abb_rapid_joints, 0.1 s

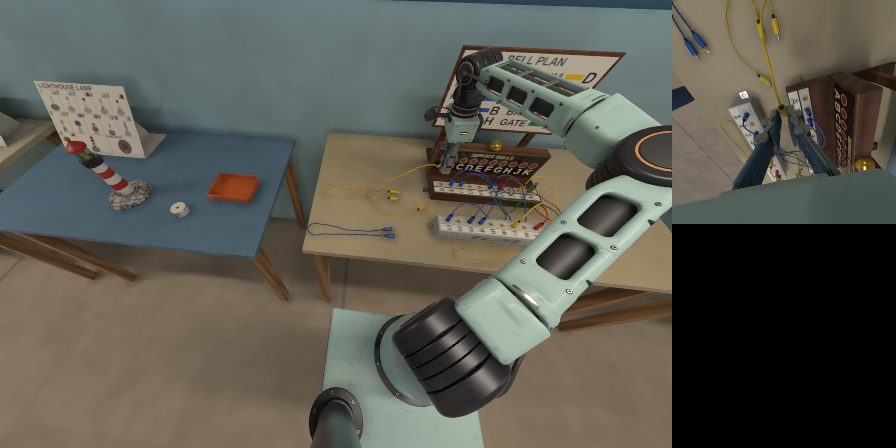R joints 52 68 83 84 105 -90 -60, 584 -140 183, 1 -15 -99, 100 0 1, 13. Torso joints 404. Base. Camera -10 144 687, 54 7 -84, 13 -99 0
MoveAbsJ [52.2,67.6,82.9,83.9,105.4,-89.7,-59.9], vmax, fine, tool0;
g_MoveTo 12.7;
Set_torso [403.8];
Set_base [0.0,0.0,0.0];

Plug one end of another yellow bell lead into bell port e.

MoveAbsJ [57.9,71.1,85.4,78.8,111.5,-87.4,-56.9], vmax, fine, tool0;
g_MoveTo 0.0;
Set_base [0.0,-0.1,0.0];
